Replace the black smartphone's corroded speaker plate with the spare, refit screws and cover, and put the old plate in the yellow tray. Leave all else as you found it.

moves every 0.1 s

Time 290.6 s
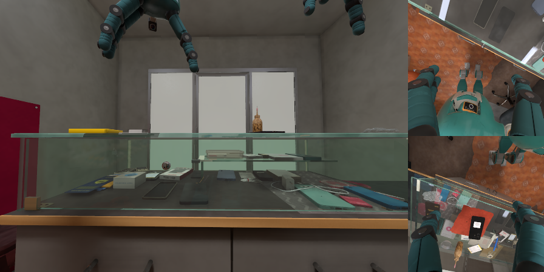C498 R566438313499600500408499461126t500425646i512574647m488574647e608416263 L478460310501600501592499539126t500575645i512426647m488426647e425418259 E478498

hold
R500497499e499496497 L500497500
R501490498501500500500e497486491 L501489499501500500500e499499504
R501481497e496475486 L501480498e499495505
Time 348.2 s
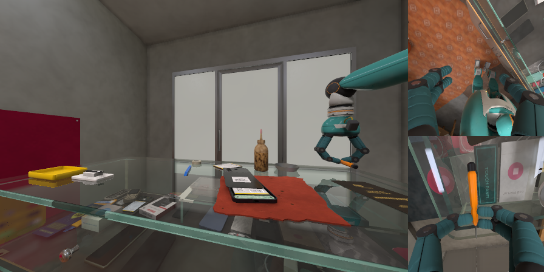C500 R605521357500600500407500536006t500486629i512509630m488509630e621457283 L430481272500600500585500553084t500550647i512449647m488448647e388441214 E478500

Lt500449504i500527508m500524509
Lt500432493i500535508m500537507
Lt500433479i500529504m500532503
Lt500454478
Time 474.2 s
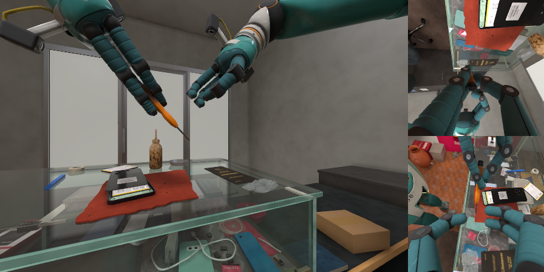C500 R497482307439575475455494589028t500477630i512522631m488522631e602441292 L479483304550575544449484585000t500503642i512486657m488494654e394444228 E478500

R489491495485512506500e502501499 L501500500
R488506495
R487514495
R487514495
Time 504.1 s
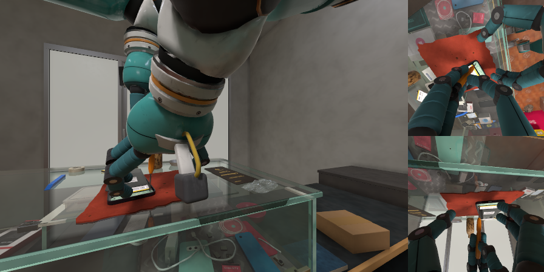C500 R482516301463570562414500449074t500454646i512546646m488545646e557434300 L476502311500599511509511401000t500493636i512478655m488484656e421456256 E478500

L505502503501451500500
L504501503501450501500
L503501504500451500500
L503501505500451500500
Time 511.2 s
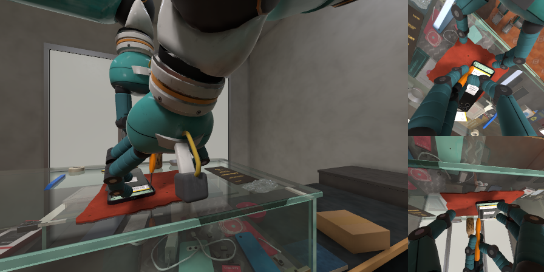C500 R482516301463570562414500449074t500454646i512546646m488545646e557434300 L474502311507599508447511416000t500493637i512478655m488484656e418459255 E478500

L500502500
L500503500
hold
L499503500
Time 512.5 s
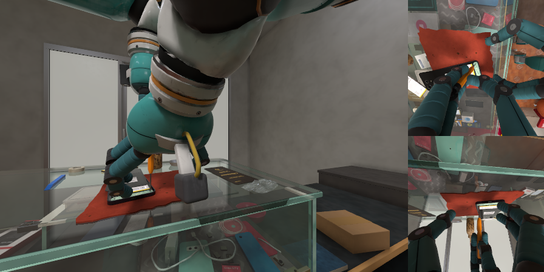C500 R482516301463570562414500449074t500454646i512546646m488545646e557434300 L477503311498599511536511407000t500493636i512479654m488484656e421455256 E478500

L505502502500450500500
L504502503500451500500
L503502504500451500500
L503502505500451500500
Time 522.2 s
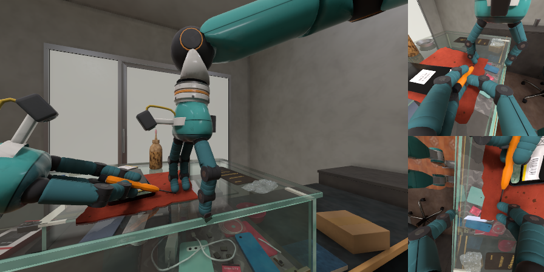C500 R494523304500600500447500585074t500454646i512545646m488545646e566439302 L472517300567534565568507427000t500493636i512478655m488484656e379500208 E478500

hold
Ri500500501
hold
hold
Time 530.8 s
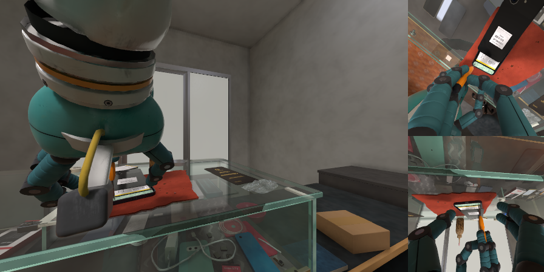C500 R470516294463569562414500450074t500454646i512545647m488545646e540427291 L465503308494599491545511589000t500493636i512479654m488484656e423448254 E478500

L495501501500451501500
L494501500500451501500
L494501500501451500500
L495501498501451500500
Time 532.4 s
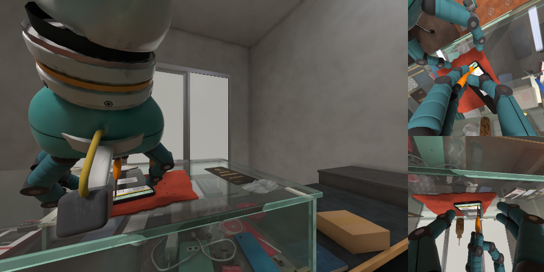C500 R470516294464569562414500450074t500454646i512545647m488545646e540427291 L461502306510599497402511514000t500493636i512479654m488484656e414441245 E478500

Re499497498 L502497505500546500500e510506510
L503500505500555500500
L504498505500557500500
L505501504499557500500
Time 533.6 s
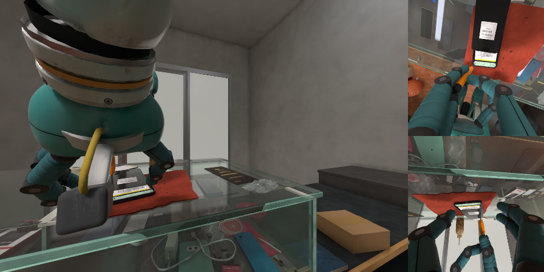C500 R470515294463569562414500450074t500454646i512545647m488545646e540426290 L466501307489599497587511549000t500493637i512479654m488484656e422448254 E478500

L502502494499556499500
L501500494500556499500
L499500494500557499500
L497500494499557500500
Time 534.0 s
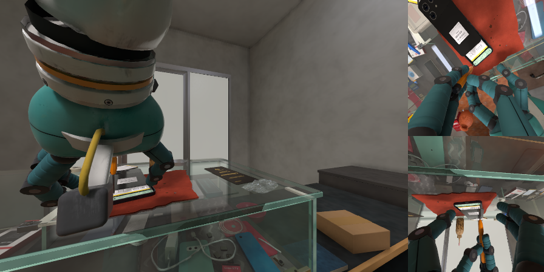C500 R470516294464569562414500450074t500454646i512545647m488545646e540426290 L467501305491599506594511467000t500493637i512479654m488484656e417450252 E478500

L496500495499557500500
L496500496499557500500
L495500496499557500500e485507493
L494499498499557499500e486507493
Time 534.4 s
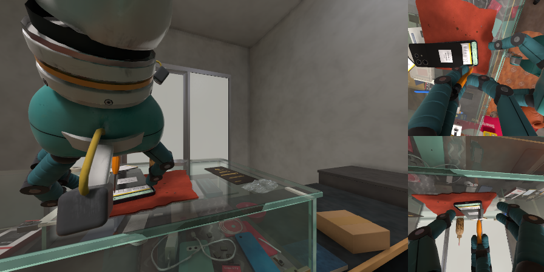C500 R470516294464569562414500450074t500454646i512545647m488545646e540426290 L465501303497599511536511407000t500493636i512479654m488484656e410454249 E478500

L494500499499556499500e488510495
L494500501500556500500e491510497
L495500501500553500500e495510499
L497500501499534500500e498507500
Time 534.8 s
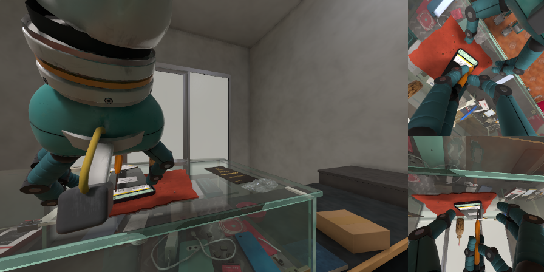C500 R470515294464569562414500450074t500454646i512545647m488545646e540426290 L463500303506599509456511411000t500493637i512479654m488484656e406458247 E478500

L499502501500512500500
L500503500500502500500
hold
hold
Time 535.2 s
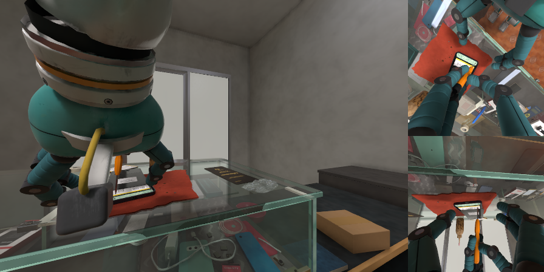C500 R470516294464569562414500450074t500454646i512545647m488545646e539426290 L462501303507599508447511416000t500493637i512479655m488484656e406459247 E478500

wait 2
L500501499
L499503498
L499503498
L499503500
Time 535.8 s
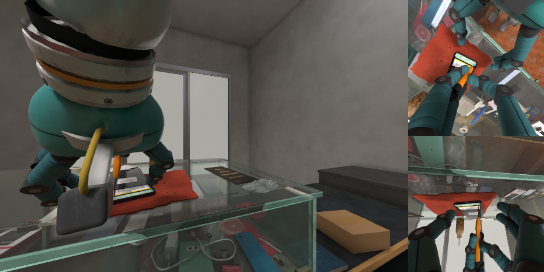C500 R470516294464569562414500450074t500454646i512545647m488545646e540426290 L462502302507599508447511416000t500493636i512479655m488484656e405459247 E478500

L500503500
L500503500
L500502500
L500503500
hold
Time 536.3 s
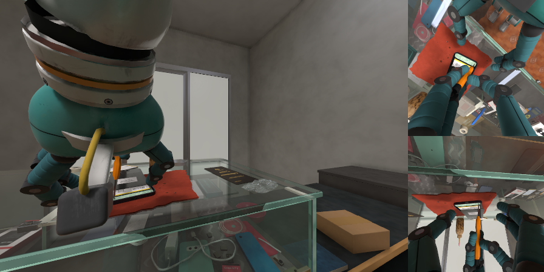C500 R470516294464569562414500450074t500454646i512545647m488545646e539426290 L462503302507599508447511416000t500493636i512479654m488484656e405460247 E478500

L500502500500497500500
L502502499500480500500
L505502498500461500500
L506502499500452501500
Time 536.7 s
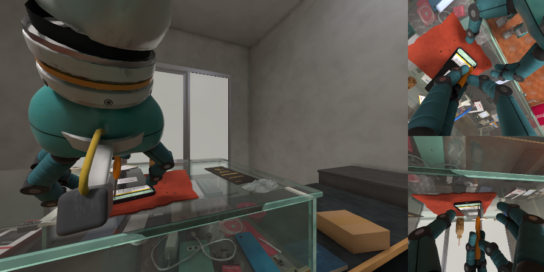C500 R470516294464570562414500450074t500454646i512545647m488545646e539427290 L464503302504599511482511402000t500493636i512479654m488484656e405459247 E478500

L506502500500450501500
L506502501500451500500
L506502502500451500500
L505502503500451500500e514489506
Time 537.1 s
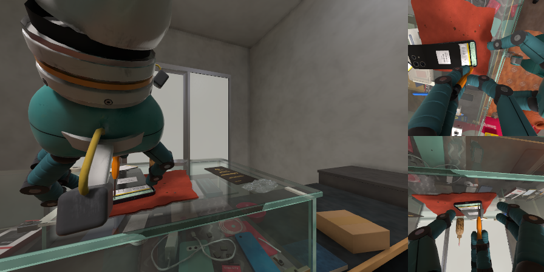C500 R470516294464569562414500450074t500454646i512545647m488545646e539426290 L466503303496599510552511415000t500492636i512481654m488483656e410455249 E478500

L505502504500450500500
L504502505500450500500
L503502506500451501500
L502502506500450501500i500501500
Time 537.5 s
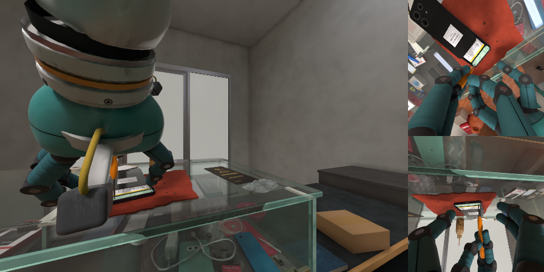C500 R470516294464569562414500450074t500454646i512545647m488545646e539426290 L467503305490599505595511472000t500493636i512481654m488483656e416452252 E478500

L501501506500450500500
L499501506500450500500m500504499
L498502506500451500500i500500501
L498501506500451500500
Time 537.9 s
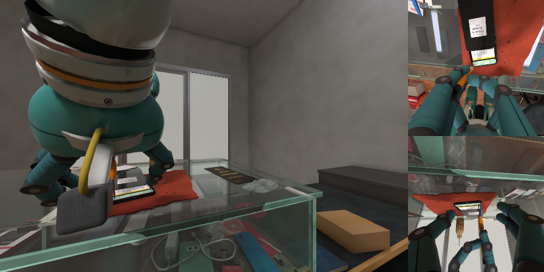C500 R470515294464569562414500450074t500454646i512545647m488545646e539426290 L467503307490599497589510544000t500493636i512481655m488483656e421450254 E478500

L497501505500450501500
L495502504500450501500
L494502503501451501500
L494501502501450500500
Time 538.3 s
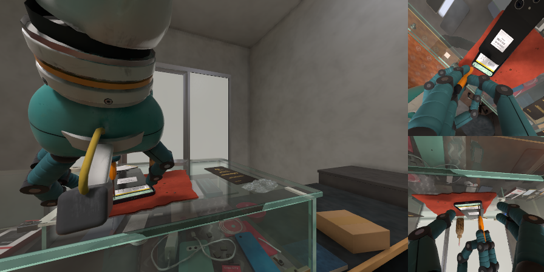C500 R470515294464569562414500450074t500454646i512545647m488545646e539426290 L465503309494599491537510592000t500493636i512480655m488483656e423450255 E478500

L494501502500451500500e496495496
L493501501500450500500
L494501499500451501500
L494501498500451500500
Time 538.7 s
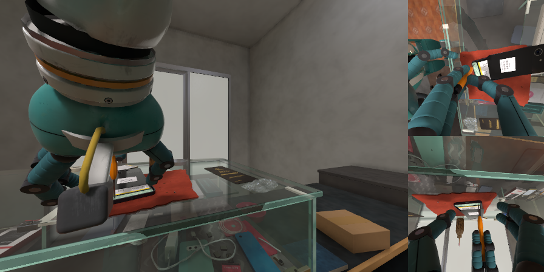C500 R470515294464569562414500450074t500454646i512545647m488545646e539426290 L463503309502599489466511593000t500493636i512480655m488483656e420447253 E478500

L494502496500450500500
L495502495500450500500
L496501495500451501500
L497501495500452501500
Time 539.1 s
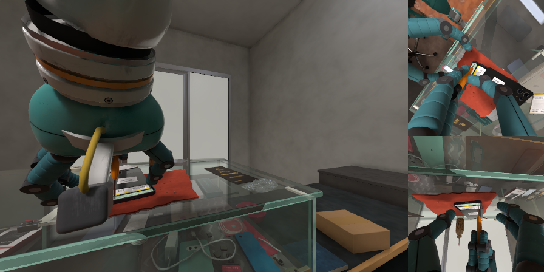C500 R470515294463569562414500450074t500454646i512545647m488545646e540426291 L461503307508599494412510546000t500493637i512480655m488483656e415445249 E478500

L498502494500455500500
L499502496500471500500
hold
hold
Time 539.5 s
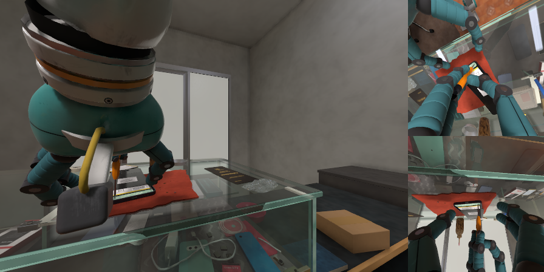C500 R470515294464569562414500450074t500454646i512545647m488545646e539426291 L460503306510599497401511513000t500493636i512480655m488483656e412442245 E478500

hold
L500498500
L500494500500504500500
L501494503500524500500
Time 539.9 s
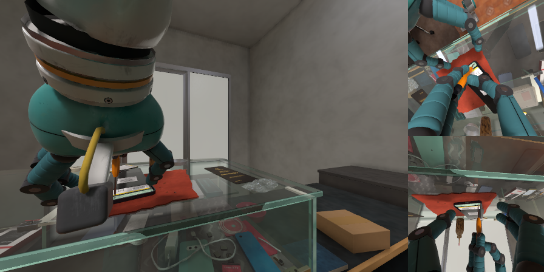C500 R470515294464569562414500450074t500454646i512545647m488545646e540426291 L460501306510599497403511520000t500493637i512479655m488483656e413442245 E478500

L502497506500545500500
L504500507499555500500e515509513
L505500506500556500500
L506500505500557499500
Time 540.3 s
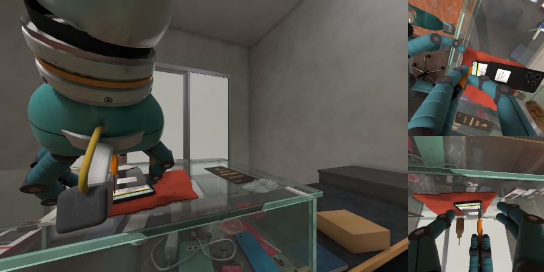C500 R470515294464569562414500450074t500454646i512545647m488545646e539426290 L462501308504599490447510584000t500493637i512479655m488483656e418445250 E478500

L506501503500558500500
L507500502500557500500
L508499501500557500500
L507500499500557500500
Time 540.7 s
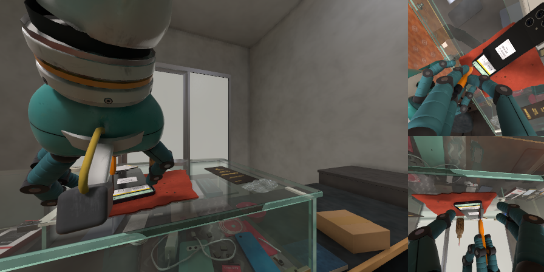C500 R470515294464569562414500450074t500454646i512545647m488545646e539426290 L465501309495599491530510595000t500493637i512479655m488483656e423448254 E478500

L507500497500557500500
L505500495499556500500
L505500495499557499500
L503500494499557499500e492500496
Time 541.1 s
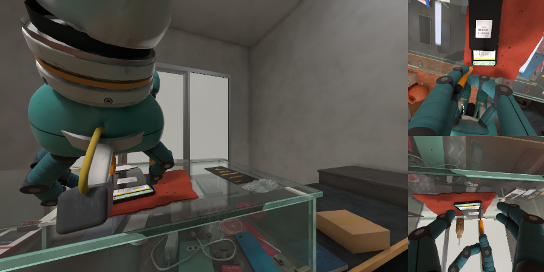C500 R470515294464569562414500450074t500454646i512545647m488545646e539426290 L467501307490599497591511540000t500493637i512479655m488483656e422450255 E478500

L502500493500557500500
L501500493500557500500
L499501492499557499500
L497500493499557499500
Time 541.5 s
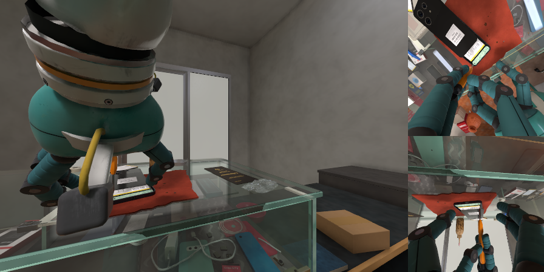C500 R470516294463569562414500450074t500454646i512545647m488545646e539426290 L467501304491599506589511457000t500493637i512479655m488483656e417451252 E478500

L496500494499557500500
L495500495499556500500
R500500500 L494500496499557499500
L493500497499557499500e485508492
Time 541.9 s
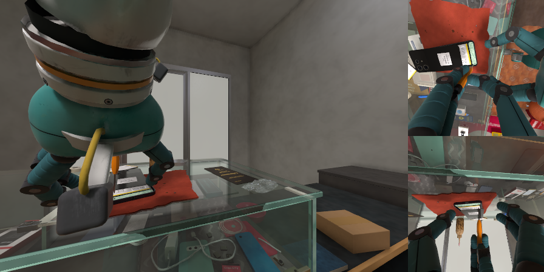C500 R470516294463569562414500450074t500454646i512545647m488545646e540426290 L465501302499599510527510404000t500493637i512479655m488483656e410455249 E478500

L493500499500557500500
L493499500500557500500
L494500501499553500500
L496501502499534500500
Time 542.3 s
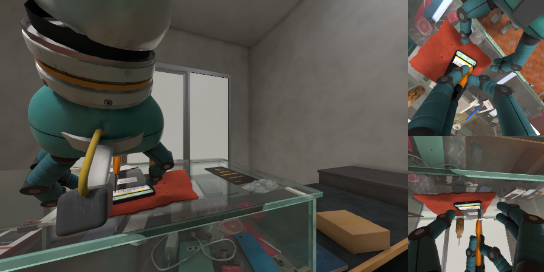C500 R470516294464569562414500450074t500454646i512545647m488545646e539427290 L462501302507599508451511414000t500493637i512479655m488483656e406459247 E478500

L499502501
L500501500500502500500
hold
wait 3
L500502501499500501500
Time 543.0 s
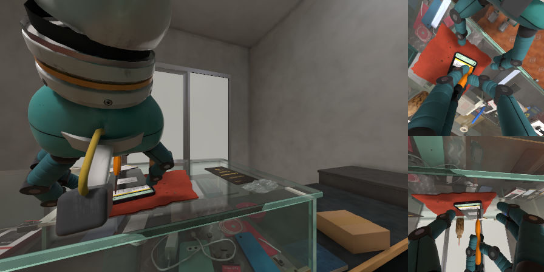C500 R470516294464569562414500450074t500454646i512545647m488545646e539427290 L462501302507599508447510416000t500493637i512479655m488483656e405460247 E478500

L501503501497500502500
L501503501
L501502500
L500502500
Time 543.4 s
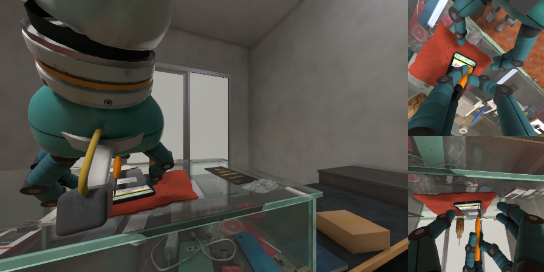C500 R470516294464569562414500450074t500454646i512545647m488545646e539426290 L462502303505600505446507416000t500493637i512479655m488483656e407460248 E478500

L499502500
L500503500
hold
L500502500
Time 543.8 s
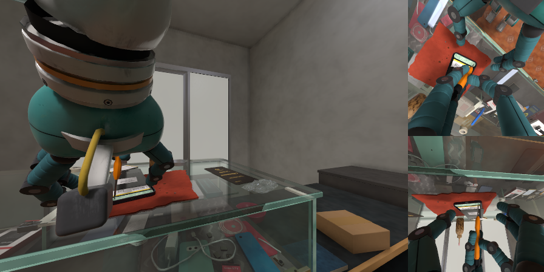C500 R470516294464569562414500450074t500454646i512545647m488545646e539427290 L463503303506600505446508416000t500493637i512479655m488483656e407461248 E478500

L500502500500496500500
L502502499500479500500
L504502499500461501500
L505502499500453501500
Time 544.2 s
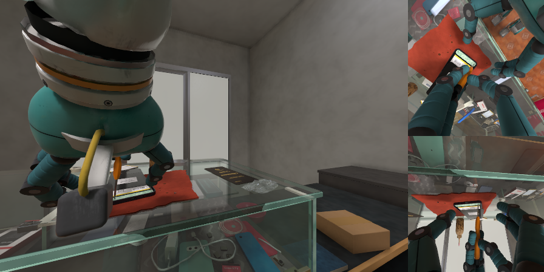C500 R470516294464570562414500450074t500454646i512545647m488545646e539427290 L463503303504600507474508404000t500493636i512480655m488483656e407459249 E478500

L506502500500451500500
L506501501500451500500e508490503
L505501502500451500500e510489504
L505501503500450500500
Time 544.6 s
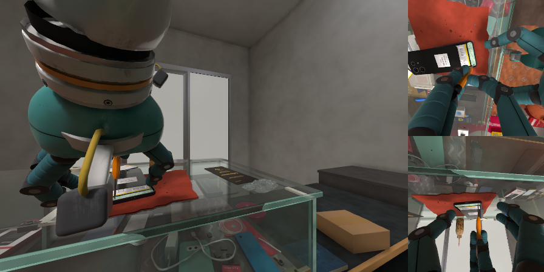C500 R470516294464570562414500450074t500454646i512545647m488545646e539427291 L466503303498600508544507411000t500493636i512480655m488483656e411455250 E478500

L504501504500450500500
L503502505500450500500
L503501505500451500500
L502501505500451501500
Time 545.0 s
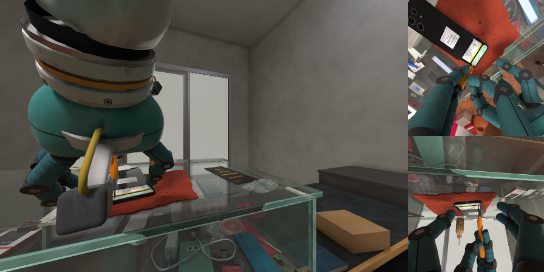C500 R470516294464569562414500450074t500454646i512545647m488545646e539426290 L467503305494600504593507464000t500493636i512480655m488483656e415453252 E478500

L501501506500451501500
L499501506501451500500
L498501505501452500500
L497501505500452500500
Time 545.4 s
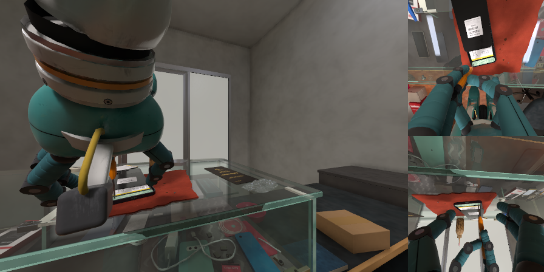C500 R470516294464569562414500450074t500454646i512545647m488545646e539426290 L467503307493600499593507536000t500493636i512480655m488483656e419451253 E478500

L497501505500451500500
L496501504500451501500e503494499
L495501503501451501500e502493498
L495501502501451500500
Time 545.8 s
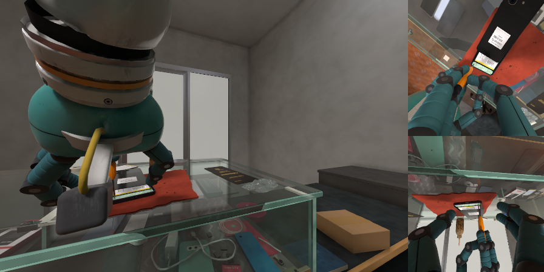C500 R470516294464569562414500450074t500454646i512545647m488545646e539426290 L465503308495600494544508589000t500493636i512480655m488483656e421449254 E478500

L495501501501452500500
L494502500500451500500
L494501499500452500500
L494501498500452500500
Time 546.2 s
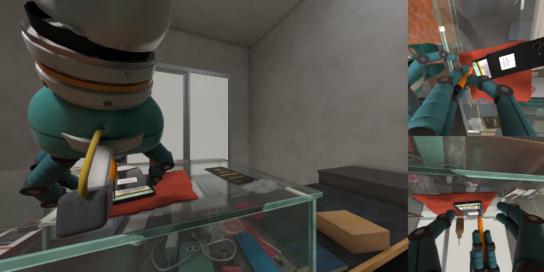C500 R470516294464569562414500450074t500454646i512545647m488545646e539427290 L463503308501600493474507596000t500493636i512480655m488483656e419448252 E478500

L495501497500451501500
L496501496500451501500
L496501496500452501500
L497502495500451500500
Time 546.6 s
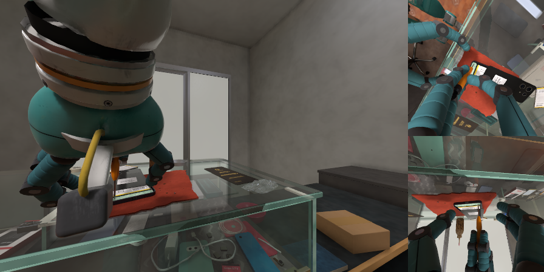C500 R470516294463569562414500450074t500454646i512545647m488545646e539427290 L461503307505600494416507554000t500493636i512480655m488483656e416445249 E478500

L498501495500454500500e494487490
L499501496500471500500
hold
hold
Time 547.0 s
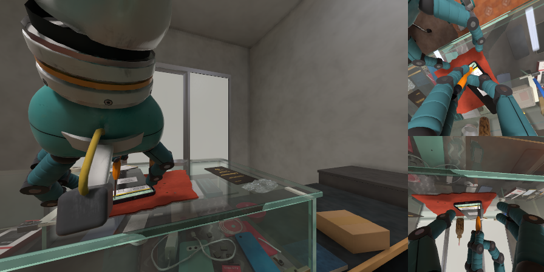C500 R470516294464569562414500450074t500454646i512545647m488545646e539426290 L461503306508600497401508513000t500493636i512480655m488483656e414441246 E478500

hold
L500498500
L500495500500504501500
L501495503500524500500
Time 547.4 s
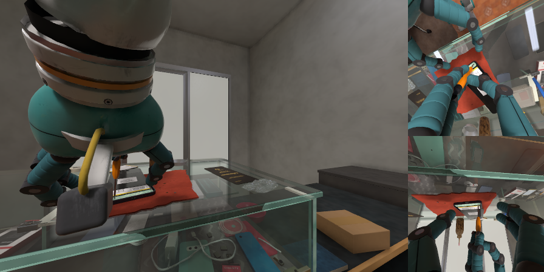C500 R470516294464569562414500450074t500454646i512545647m488545646e539426290 L461502306507600497401507515000t500493637i512479655m488483656e414441246 E478500

L502497506500546500500
L503500506500555500500
L505500506500556500500
L505500504500557500500
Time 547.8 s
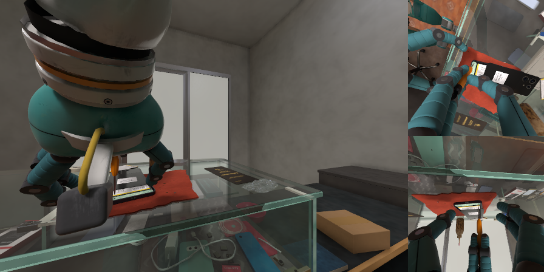C500 R470516294464569562414500450074t500454646i512545647m488545646e539426290 L462501308503600493438507579000t500493636i512479655m488483656e418445250 E478500

L506500503500557500500
L506500502499557500500
L506500501499556500500
L507500499500557499500
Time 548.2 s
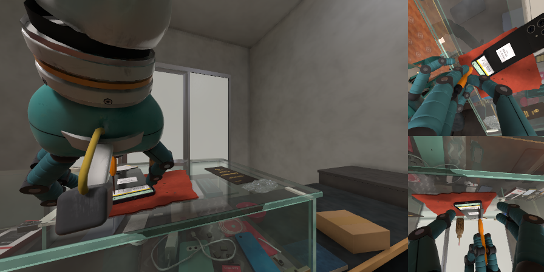C500 R470516294464569562414500450074t500454646i512545647m488545646e539426290 L464501309497600493519508598000t500493637i512479655m488483656e421449253 E478500

L506500497500557499500
L506500496500557500500e499501500
L505500495500558500500e497500499
L503499494499557500500
